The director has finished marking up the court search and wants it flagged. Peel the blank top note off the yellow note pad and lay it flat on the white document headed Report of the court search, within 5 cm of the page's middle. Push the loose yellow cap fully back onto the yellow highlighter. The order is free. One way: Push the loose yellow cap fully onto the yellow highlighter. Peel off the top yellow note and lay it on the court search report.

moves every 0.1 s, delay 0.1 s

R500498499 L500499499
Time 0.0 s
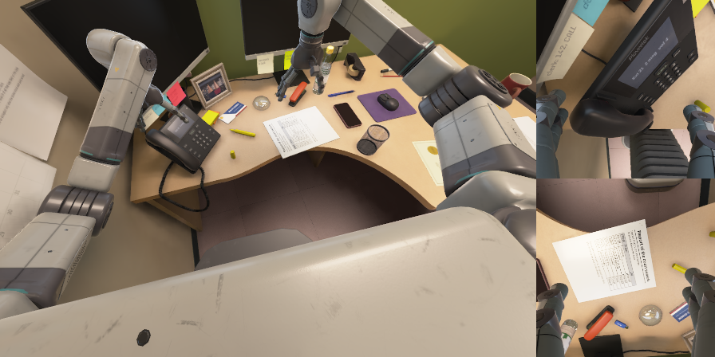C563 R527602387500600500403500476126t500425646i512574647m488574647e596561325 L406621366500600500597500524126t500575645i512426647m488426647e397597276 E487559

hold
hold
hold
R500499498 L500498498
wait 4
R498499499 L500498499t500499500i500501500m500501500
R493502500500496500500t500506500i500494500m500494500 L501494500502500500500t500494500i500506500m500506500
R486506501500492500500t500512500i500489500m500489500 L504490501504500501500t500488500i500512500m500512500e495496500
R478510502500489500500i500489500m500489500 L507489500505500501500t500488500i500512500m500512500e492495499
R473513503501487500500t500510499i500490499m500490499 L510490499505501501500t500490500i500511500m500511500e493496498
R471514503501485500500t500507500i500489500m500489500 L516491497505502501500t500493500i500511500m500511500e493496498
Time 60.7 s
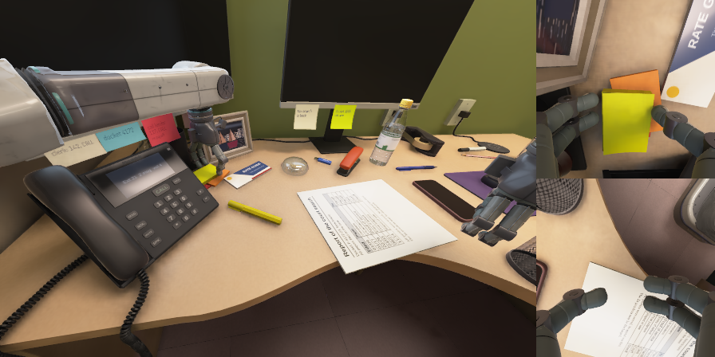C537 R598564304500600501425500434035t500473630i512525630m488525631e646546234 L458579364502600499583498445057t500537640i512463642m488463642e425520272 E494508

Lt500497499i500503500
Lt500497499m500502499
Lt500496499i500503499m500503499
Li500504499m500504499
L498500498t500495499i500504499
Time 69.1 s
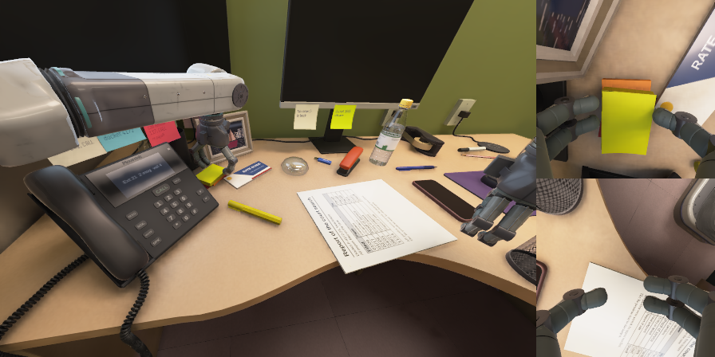C537 R598564304500600500425500434035t500473630i512525630m488525631e646546234 L461578364493600502593507463054t500536634i512465635m488465635e430518271 E494508

L497494499
hold
hold
hold
L498499498
hold
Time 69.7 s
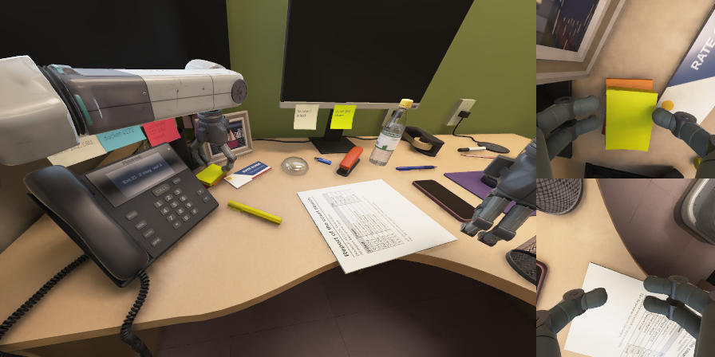C537 R598564304500600500425500434035t500473630i512525630m488525631e646546234 L461577364493600502593507463054t500536634i512465635m488465635e430518271 E494508

L500501498501501500500
L501503497
L501504497500501500500
L501503498500501500500
L500502498
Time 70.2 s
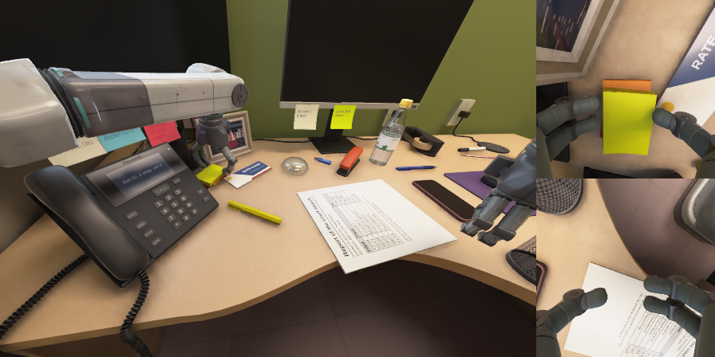C537 R598564304500600500425500434035t500473630i512525630m488525631e646546234 L461579364493600503592508462054t500536634i512465635m488465635e429518272 E494508

hold
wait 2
Lt500495496i500505496m500505496
hold
hold
Lt500502502i500499500m500499500
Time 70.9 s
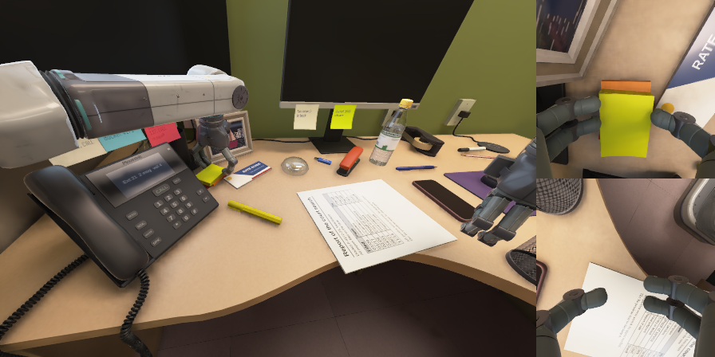C537 R598564304500600500425500434035t500473630i512525630m488525631e646546234 L461579364493600503592508461046t500532630i512469631m488469631e429518271 E494508

Lt500499501i500502499m500501499
Lt500497499i500503498m500503498
hold
Li500503499m500503499
hold
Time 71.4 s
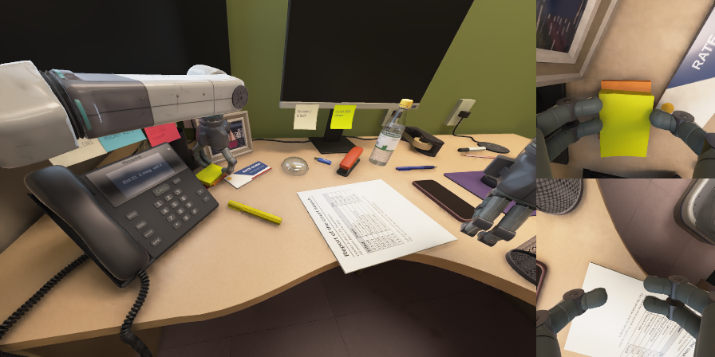C537 R598564304500600500425500434035t500473630i512525630m488525631e646546234 L461579364493600503592508461045t500532630i512470630m488470630e429519272 E494508

hold
Lt500496498i500504499m500504499
hold
hold
L500498498502500499500t500495499i500505499m500505499
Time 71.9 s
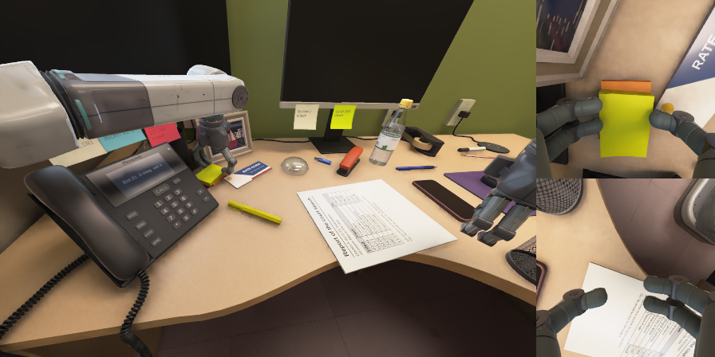C537 R598564304500600500425500434035t500473630i512525630m488525631e646546234 L461579364493600503592508461045t500532630i512470630m488470630e429519271 E494508

L501498498504500498500
L500499498508500496500t500493498i500507499m500506499e485492495
L500500498511501493500
L499499497513501491500
L499500498514500491500
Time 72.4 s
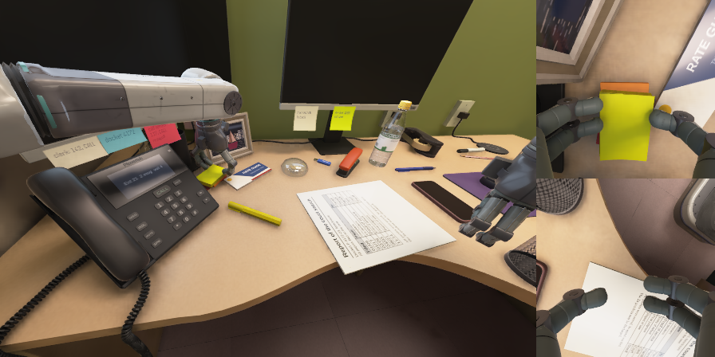C537 R598565305500600501425500434035t500473630i512525630m488525631e646546234 L462580365501599516592506461045t500532630i512470631m488470631e417513267 E494508

L499501498514500491500
L500500498513501491500e469505491
L500501498508501494500
hold
hold
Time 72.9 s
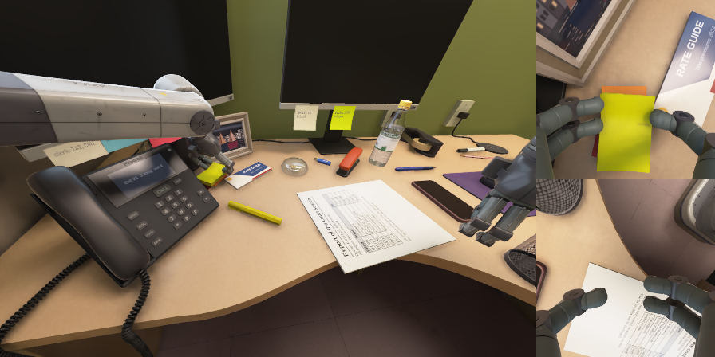C537 R598564305500600500425500434035t500473630i512525630m488525631e646546234 L462578365512593536592503461045t500533630i512471631m488470629e404511261 E494508

hold
L499498499499500500500
L499495499497500501500
L499492499494500502500i500504498
L500490499491500503500t500493498
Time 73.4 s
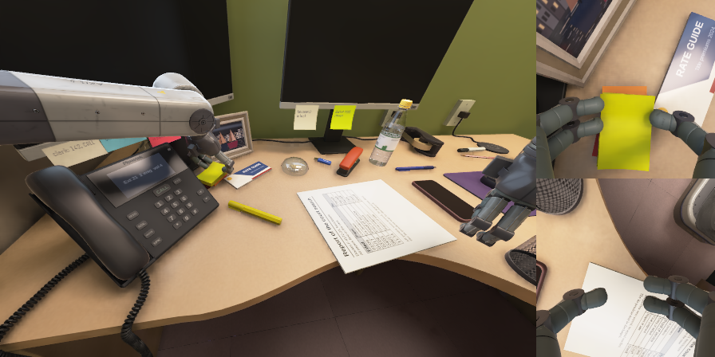C537 R598564304500600500425500434035t500473630i512525630m488525631e646546234 L462577365511594533592502461045t500533630i512471631m488470630e407511262 E494508

L500491499489500505500m500505499
L500493499489500505500
L500495498493500503500
L499497498
hold
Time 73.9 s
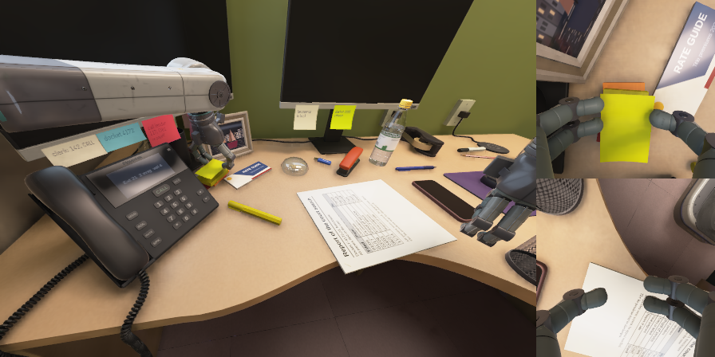C537 R598564304500600500425500434035t500473630i512525630m488525631e646546234 L462575364505598517592502461045t500532630i512471631m488470630e415514266 E494508

Lt500494498
hold
Le501514507
Re499500502 Lm500505499e496524508
Le494527511
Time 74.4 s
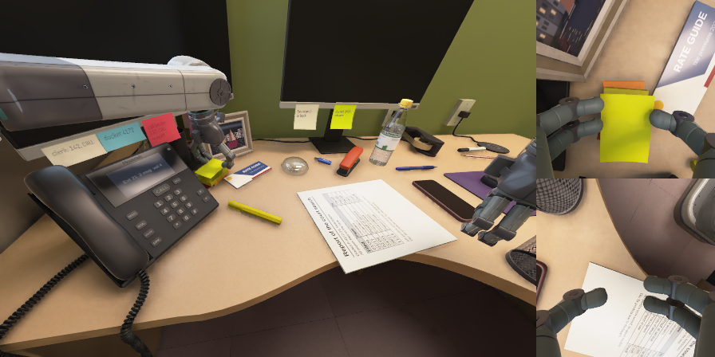C538 R598562303500600500425500434035t500473630i512525630m488525631e646545233 L463572363505598518592502461045t500533630i512471631m488470630e414516267 E494508

Le495522507
Le497531510
Le499530510
Le502526509
L503494497e506524509
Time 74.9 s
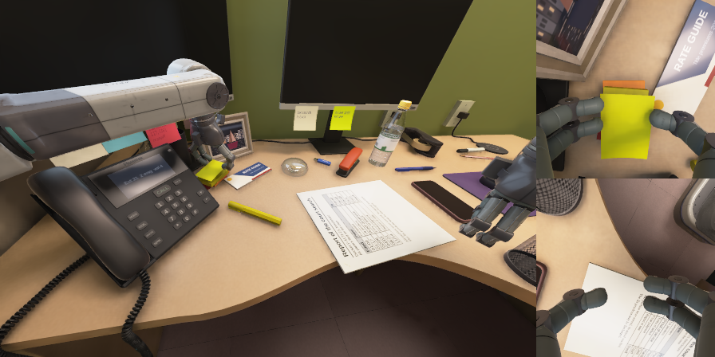C537 R598564305500600500425500434035t500473630i512525630m488525631e646546234 L462575364505598518592502461045t500532630i512471631m488470631e410530271 E494508

L508485495
L520478489501503499500
L533480483502506498500
L544485480503509498500
L548489480503510497500
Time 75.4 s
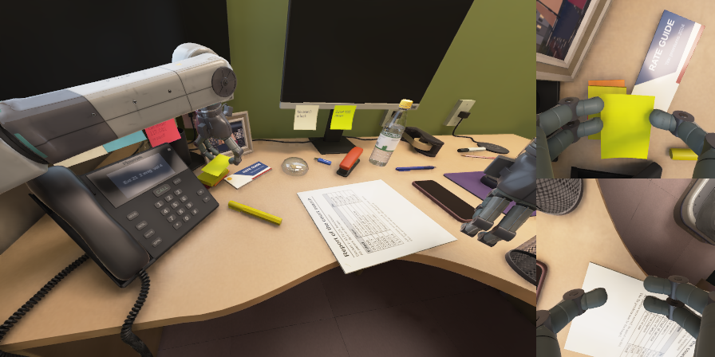C537 R598564304500600501425500434035t500473630i512525630m488525631e646546234 L473567360508598519590502456045t500532630i512471631m488470631e413531272 E494508

L551494480503510497500e516499503
L551498480504510497500e517500504
L553500480504510497500e521502505
L552501481503510496500e523505506
L552501482503511496500e526505506
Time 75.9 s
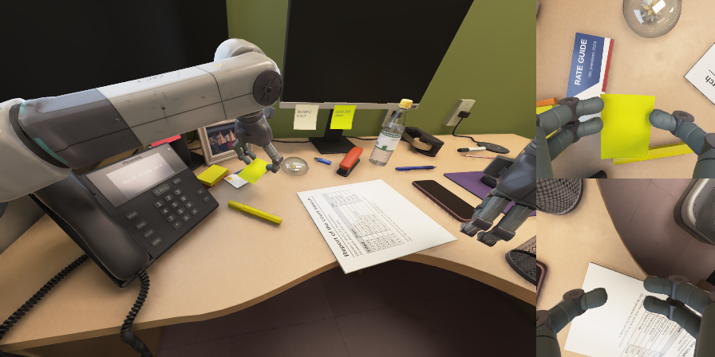C537 R598564304500600500425500434035t500473630i512525630m488525631e646546234 L502566350516596523580501440045t500532630i512471631m488470631e421530274 E494508

L552503482504511497500e527505505
L552502482504510497500e529504504
L551501482503510497500e530505503
L552501481504510496500e532506503
L551502482504510496500e533506502
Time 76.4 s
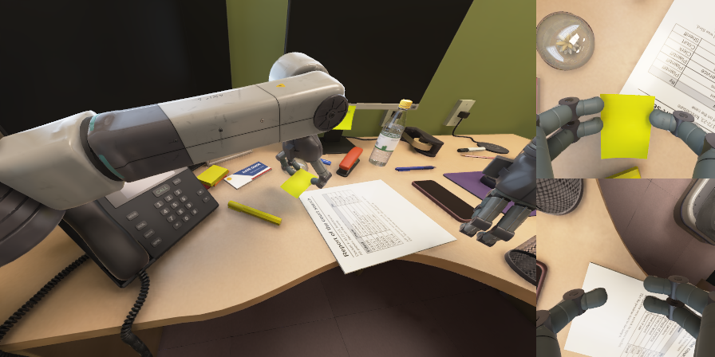C537 R598564304500600500425500434035t500473630i512525630m488525631e646545234 L530567341526593525567501425045t500532630i512471631m488470631e436532276 E494508

L551503482504510497500e536505500
L550508483503508497500e537508499
L550511483503507497500e538509497
L546514484502506498500e537510495
L538516485502504498500
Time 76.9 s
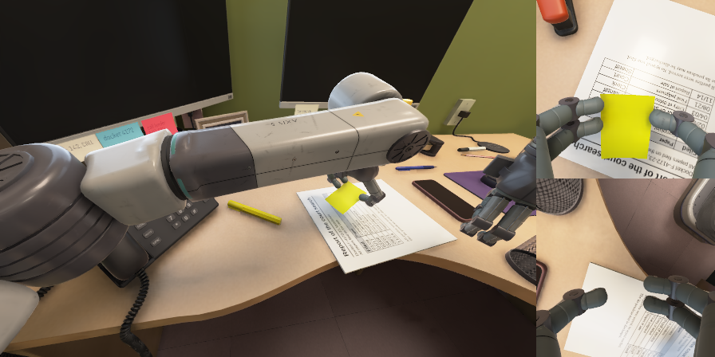C537 R598564304500600500425500434035t500473630i512525630m488525631e646546234 L558572333534590525554503416045t500532630i512471631m488470631e454534275 E494508

L525516490501502499500
L512512495501501499500
L504511497
L499507498
L499502499
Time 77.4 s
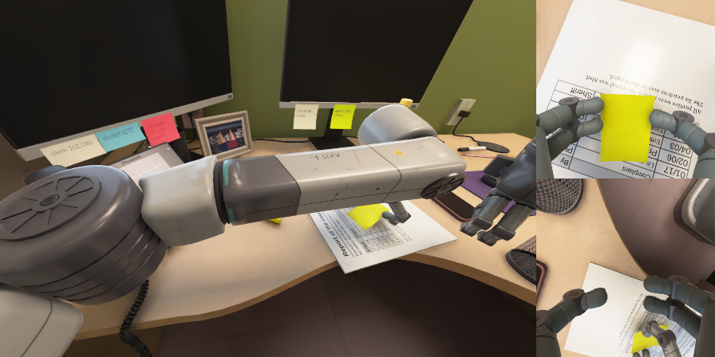C537 R598564304500600500425500434035t500473630i512525630m488525631e646545234 L568580329536590525552503414045t500532630i512471631m488470631e459538274 E494508

hold
hold
Lt500495498
L498495499t500496501i500502501m500503502
L498491499t500503509i500494509m500495509
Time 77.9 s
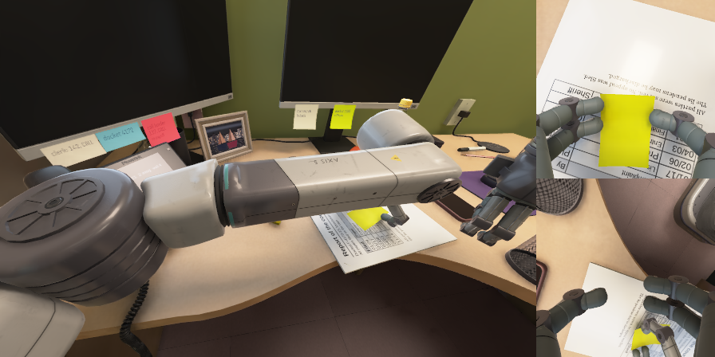C537 R598564304500600500425500434035t500473630i512525630m488525631e646545234 L568580329536590525552503414045t500532631i512471631m488470631e459538274 E494508

L499490499t500513514i500486513m500487513
L499492498t500517513i500483513m500484513
L499494498t500519508i500479510
L499495499t500513502i500489504m500494504
L499496499t500507499i500497501
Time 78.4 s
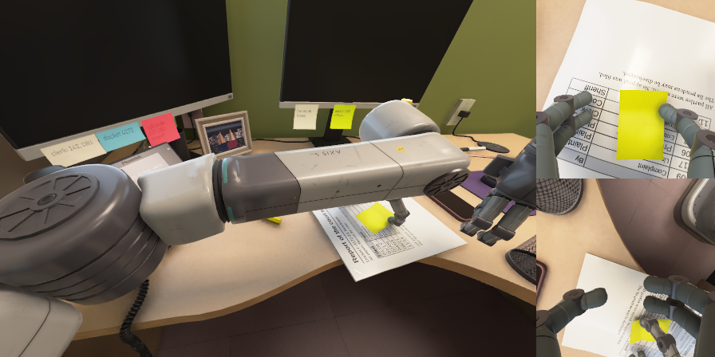C537 R598564304500600500425500434035t500473630i512525630m488525631e646545234 L568577329536590525552503415080t500550646i512452647m488453646e459537274 E494508

L499497499t500499497m500499500
L499497499t500496497
L499497499t500495498
hold
hold
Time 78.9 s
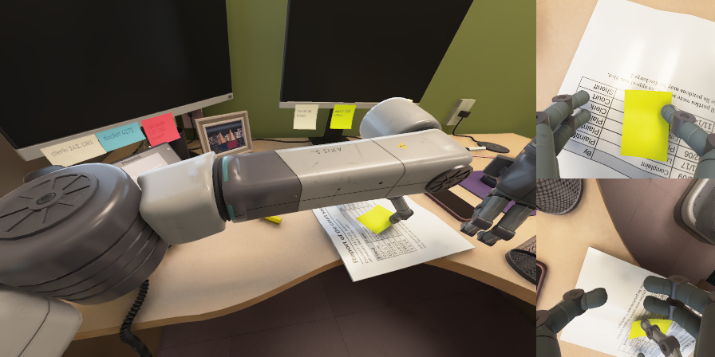C537 R598564304500600500425500434035t500473630i512525630m488525631e646545234 L568576329536590525552503415078t500548643i512452647m488452646e459537274 E494508

Lt500499501
hold
Lt500500502
hold
hold
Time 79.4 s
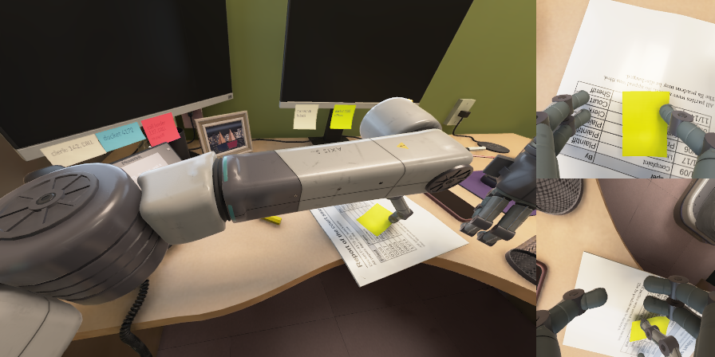C537 R598564304500600500425500434035t500473630i512525630m488525631e646545234 L568576329536590525552503414078t500547644i512452647m488452646e459537274 E494508

Lt500501501
hold
L498498500t500501501
L496499503t500501501
L495500505
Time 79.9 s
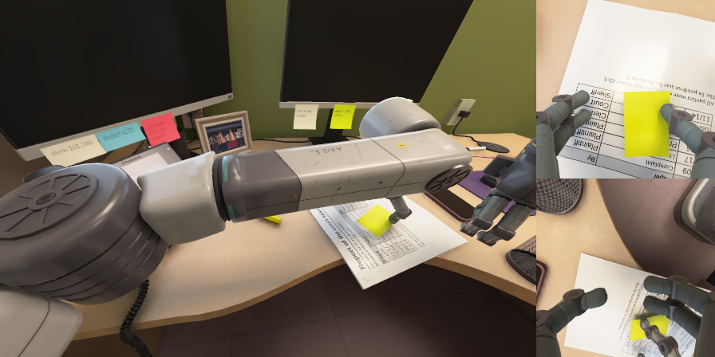C537 R598564304500600500425500434035t500473630i512525630m488525631e646545234 L568576330536590525552503414079t500549646i512452647m488452646e459537274 E494508

L495500505
L495500505
L495500505
L495500505
L495499505t500500499
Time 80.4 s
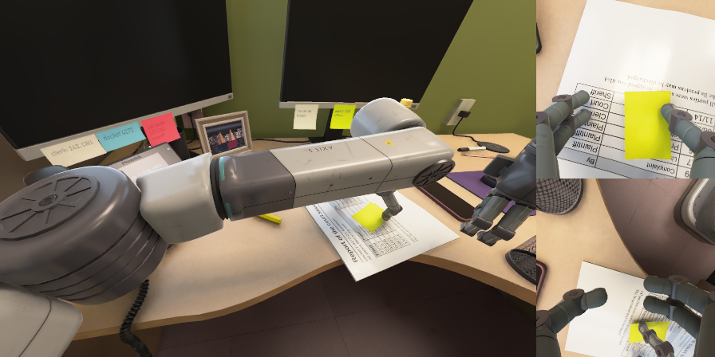C537 R598564304500600500425500434035t500473630i512525630m488525631e646545234 L566577334536590525552503414080t500549646i512452647m488452646e459538274 E494508

L496499504
hold
Lt500501500
hold
hold
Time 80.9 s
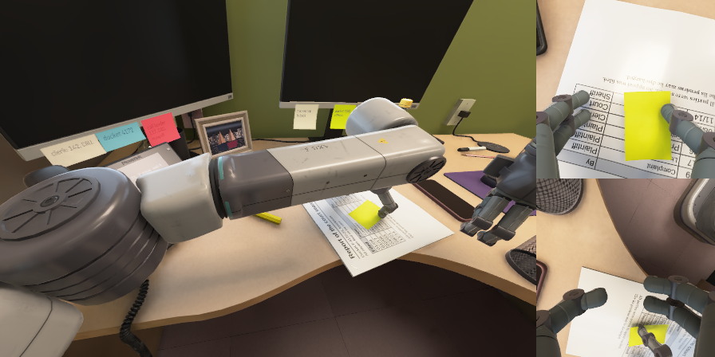C537 R598564304500600500425500434035t500473630i512525630m488525631e646545234 L565578335536590525552503415080t500549645i512452647m488452646e459538275 E494508

hold
hold
L497497497500494500500e502496499
L495497495500488500500t500499500
L494496493500485500500
L495497493500485500500
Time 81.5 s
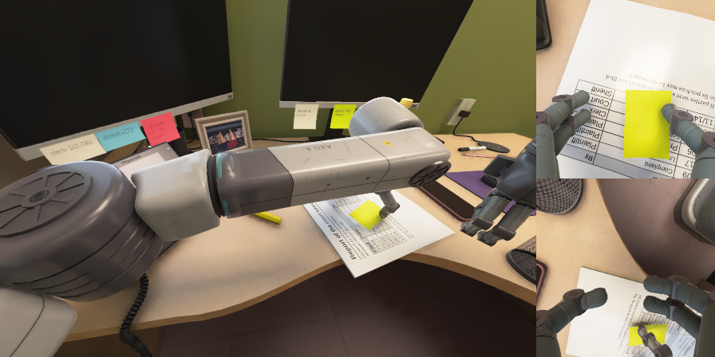C537 R598564304500600500425500434035t500473630i512525630m488525631e646545234 L564577334533590529561503421080t500550645i512452647m488452646e457536274 E494508

L496497493500485500500
L497497492500485500500
L498497491500486500500
L499497491500485500500e509494496
L499497492500485500500e511495496
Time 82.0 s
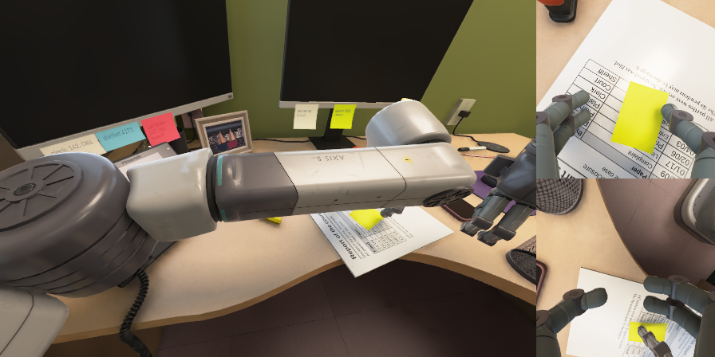C537 R598564304500600500425500434035t500473630i512525630m488525631e646545234 L562576331524590537580503441080t500549645i512452647m488452646e458533274 E494508

L500497492500486500500e512502497
L499499495500492500500e508506499
L499498498e505506500
Le504503500
L499498499500500500500
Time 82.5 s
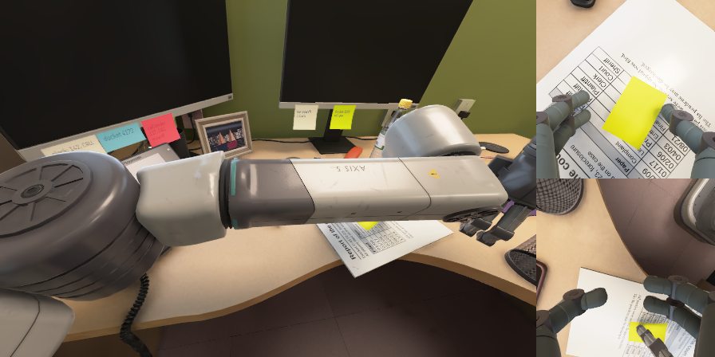C537 R598564305500600500425500434035t500473630i512525630m488525631e646546234 L562576329518590540589503454080t500549645i512452647m488452646e460533273 E494508

hold
L498497499
L491491502500502500500
L482483506500505500500
L473474510500508500500
